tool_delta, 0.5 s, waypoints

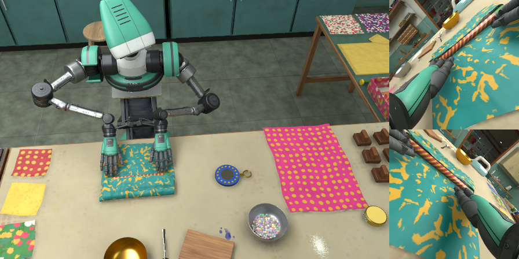R -366 1433 1045, 1 98 -17, 10 -18 -98, 29, tips 55 104 74, 27 143 97, 4 154 102, -18 145 97, -40 122 85. L -152 1432 1069, 2 99 -17, -10 17 98, 31, tips 55 -104 74, 27 -143 97, 5 -157 93, -18 -145 97, -40 -123 85. Base. Camera 2270, 1 75 66, 100 -1 0

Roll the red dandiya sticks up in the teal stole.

R500500502500500500501t500500500i500500500m500499500r501500501l500500500 L500500501500500500499i500499500m500502506r500500500l500500500 B500500500
